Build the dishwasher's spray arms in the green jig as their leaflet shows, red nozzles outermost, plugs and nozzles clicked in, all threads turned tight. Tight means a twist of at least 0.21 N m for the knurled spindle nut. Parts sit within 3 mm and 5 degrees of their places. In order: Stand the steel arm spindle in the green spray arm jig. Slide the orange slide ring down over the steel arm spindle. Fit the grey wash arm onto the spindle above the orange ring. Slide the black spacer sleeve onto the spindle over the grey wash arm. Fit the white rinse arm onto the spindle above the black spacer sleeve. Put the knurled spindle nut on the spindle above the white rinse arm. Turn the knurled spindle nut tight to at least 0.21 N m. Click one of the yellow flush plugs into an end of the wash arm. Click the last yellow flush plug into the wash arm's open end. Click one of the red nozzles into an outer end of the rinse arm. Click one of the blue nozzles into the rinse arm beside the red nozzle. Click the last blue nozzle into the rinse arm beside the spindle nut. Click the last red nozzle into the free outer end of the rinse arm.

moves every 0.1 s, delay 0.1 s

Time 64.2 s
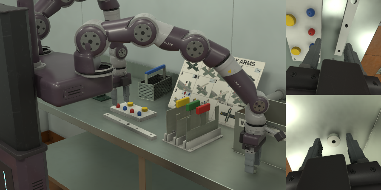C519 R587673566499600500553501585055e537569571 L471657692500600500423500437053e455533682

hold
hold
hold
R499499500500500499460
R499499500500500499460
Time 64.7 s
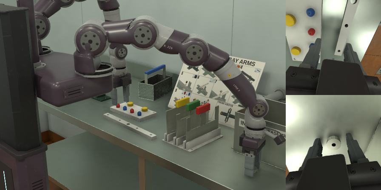C519 R588675566499600500553501585055e537571571 L471657692500600500423500437053e455533682

R498498500500500500460
R498498500500500500471
hold
hold
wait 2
R498492501 L502501496
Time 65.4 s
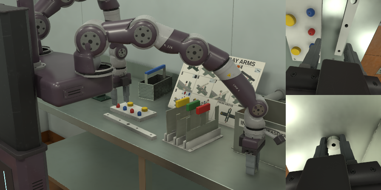C519 R587676566500600500553501585029e537571571 L471657692500600500423500437053e455533682

R496480503 L508503489
R491469509 L514506480
R483462517 L517509470
R475462525 L515511465
R470466531 L509511464
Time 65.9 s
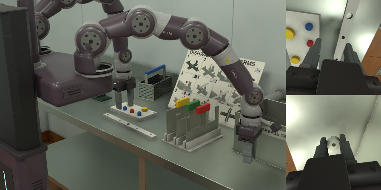C519 R584664570501600499553500585029e536556573 L477661683500600500423500437053e460536675

R468470533 L504509469
R467471534 L501506476
R466472534 L499503485
R466472534
R467473534 L499499499500500500500
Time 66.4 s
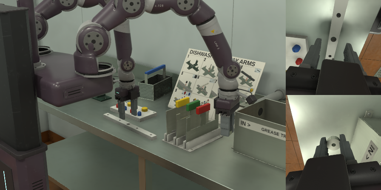C519 R569649586501600499553500585029e528533585 L480665669500600500423500437053e465540664

R467473535 L499499500
R467474535
R466475535
R466478534
R467482533
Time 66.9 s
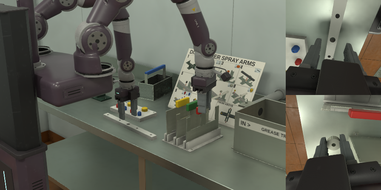C519 R550634607501600499553500585029e515517596 L480665669500600500423500437053e465540664

R472486529
R479491522
R486495513
R493497505
hold
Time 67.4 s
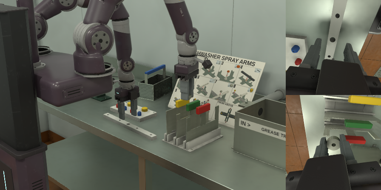C519 R538628620500600499553501585029e506511603 L480665669500600500423500437053e465540664

hold
L499507501
L498516502
L498520502
L499520501
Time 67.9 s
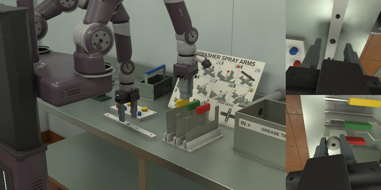C519 R537628621500600500553500585029e505511603 L479669669500600500423500437053e466543665

L499516500
L499511500500500499460
L498506500500500499460
L499501500500500500464
L499500500
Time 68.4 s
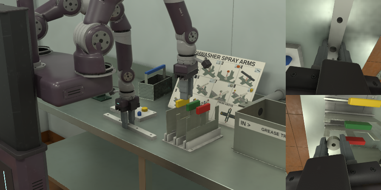C519 R537628621500600500553500585029e505511603 L479677669500600500423500437026e467551665

hold
hold
L499498500500499500500
L501487501500497500500
L505474504500493500500
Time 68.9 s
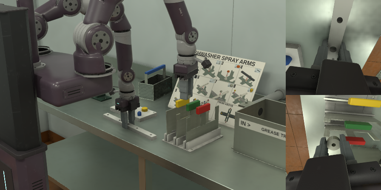C519 R537628621500600499553500585029e505511603 L479677669500600500423500436026e467551665

L512464509500482500500
L522459513500471500500
L531461512499461500500
L536465507499455500500
L533467494500452500500
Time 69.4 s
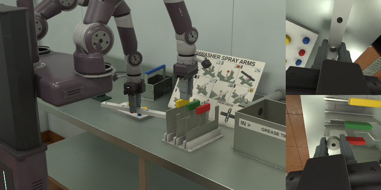C519 R537628621500600500553500585029e505511603 L487660674500600500450500414026e464536666

L527467480500452500500
L517468469500453500500
L508470464499456500500
L503476469499466499500
L499484479499477500500
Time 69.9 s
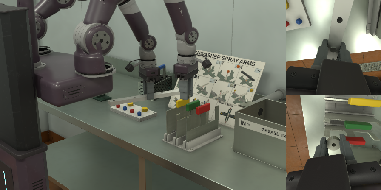C519 R537628621500600499553501585029e505511603 L502641663500600500545500411026e463526656

L499492489499487500500
hold
L498499500500500500500
hold
hold
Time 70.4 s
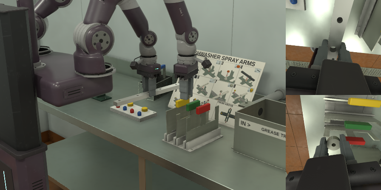C519 R537628621500600499553500585029e505511604 L502637657500600500564500423026e462523652

B500501500
L499499500 B500508500
B499521500
R497498502500500500500 B498535500
B498547501
